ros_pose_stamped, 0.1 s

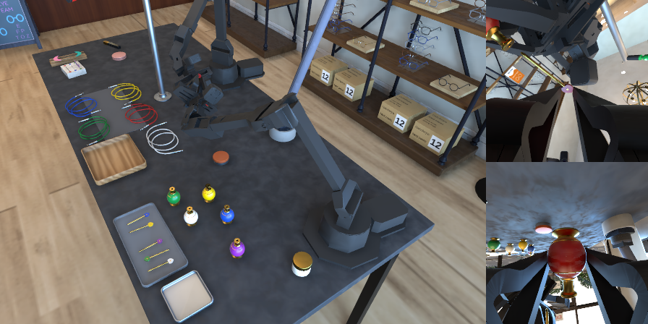R 246 -127 912, -29 79 -54, -95 -30 7, 36. L 273 -104 1019, -43 -85 29, 71 -13 69, 14. Camera 544 894 1590, -29 -68 -68, -92 39 0
right_pose: {position: {x: 0.2459, y: -0.1266, z: 0.9121}, orientation: {x: -0.699, y: 0.531, z: 0.402, w: 0.259}}
right_gripper: {position: 0.0363}
left_pose: {position: {x: 0.2729, y: -0.1037, z: 1.0192}, orientation: {x: 0.590, y: 0.086, z: -0.464, w: 0.655}}
left_gripper: {position: 0.0142}

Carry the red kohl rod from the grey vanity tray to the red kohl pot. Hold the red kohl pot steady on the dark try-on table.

right_pose: {position: {x: 0.2460, y: -0.1266, z: 0.9122}, orientation: {x: -0.699, y: 0.532, z: 0.402, w: 0.260}}
right_gripper: {position: 0.0263}
left_pose: {position: {x: 0.2724, y: -0.1042, z: 1.0188}, orientation: {x: 0.589, y: 0.087, z: -0.464, w: 0.656}}
left_gripper: {position: 0.0115}
